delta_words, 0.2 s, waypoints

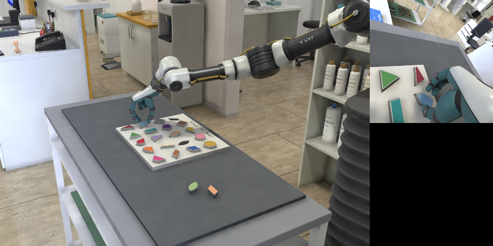R -154 574 1315, 0 100 0, -96 0 27, 26, tips 15 27 124, 23 68 125, 6 68 125, -10 43 56, -22 42 51. Base. Camera 1426, 0 41 91, 100 0 0

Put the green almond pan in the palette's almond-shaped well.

R right 9 up 12 near 20 ccw 1 open 6t500496500i500503500m500503500r500498505l500498505 B500500500
